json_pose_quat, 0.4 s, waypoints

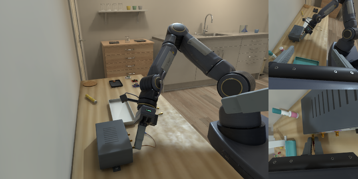R 474 -159 47, 45 58 -68, -4 -74 -67, 7. L 375 110 332, 2 -83 -56, -99 -8 8, 110. Camera 606 258 431, -27 -88 -39, -95 30 -3
{"right": {"position": [0.474, -0.159, 0.047], "rotation": [0.344, -0.910, 0.100, -0.210], "gripper": 0.007}, "left": {"position": [0.375, 0.110, 0.332], "rotation": [0.344, 0.661, -0.585, 0.320], "gripper": 0.110}}

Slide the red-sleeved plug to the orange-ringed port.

{"right": {"position": [0.473, -0.157, 0.046], "rotation": [0.134, -0.967, 0.053, -0.212], "gripper": 0.000}, "left": {"position": [0.376, 0.112, 0.332], "rotation": [0.344, 0.661, -0.584, 0.320]}}
